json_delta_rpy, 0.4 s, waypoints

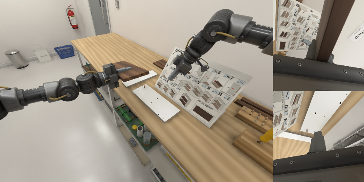R 610 -240 194, 14 40 -91, -94 34 0, 0. L 636 -23 233, 40 -92 0, 23 10 97, 15. Base. Head -6 42. Camera 134 -9 547, 74 -8 -67, -10 -99 0

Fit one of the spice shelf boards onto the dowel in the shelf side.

{"right": {"position": {"x": -0.9, "y": 0.6, "z": 0.1}}, "left": {"position": {"x": 38.2, "y": -32.9, "z": -14.8}, "rotation": {"roll": 14.0, "pitch": -28.9, "yaw": -1.5}, "grip": 0.00}}
